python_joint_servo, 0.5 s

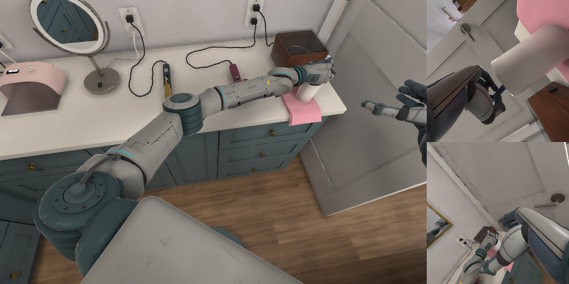R joints 151 88 38 142 23 46 -46, 520 -147 321, 54 80 -28, 83 -56 0, 93, tips 15 -10 122, 21 103 119, 4 105 123, -13 105 119, -28 101 98. L joints 69 13 103 48 -138 7 -67, 821 -29 148, 100 0 -3, 1 100 2, 0, tips 17 -38 104, 18 -62 104, 7 -32 73, -8 -29 66, -18 -30 59. Torso joints 767. Camera 109 32 607, 44 24 -86, 48 -88 0
right.servo_j([2.637, 1.539, 0.660, 2.480, 0.400, 0.798, -0.797])
right.gripper.move(0.093)
right.move_thumb(0.015, -0.010, 0.122)
right.move_index(0.021, 0.103, 0.119)
right.move_middle(0.004, 0.105, 0.123)
right.move_ring(-0.013, 0.105, 0.119)
right.move_little(-0.028, 0.101, 0.098)
left.servo_j([1.203, 0.219, 1.806, 0.843, -2.405, 0.124, -1.167])
left.gripper.move(0.000)
left.move_thumb(0.017, -0.038, 0.104)
left.move_index(0.018, -0.062, 0.104)
left.move_middle(0.007, -0.032, 0.073)
left.move_ring(-0.008, -0.029, 0.066)
left.move_little(-0.018, -0.030, 0.059)
torso.move(0.767)

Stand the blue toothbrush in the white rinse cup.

right.servo_j([2.638, 1.538, 0.660, 2.482, 0.400, 0.800, -0.797])
left.servo_j([1.128, 0.257, 1.928, 0.958, -2.411, 0.040, -1.230])
left.gripper.move(0.023)
left.move_thumb(0.015, -0.016, 0.107)
left.move_index(0.016, -0.080, 0.106)
left.move_middle(0.007, -0.035, 0.079)
left.move_ring(-0.008, -0.029, 0.072)
left.move_little(-0.018, -0.031, 0.066)
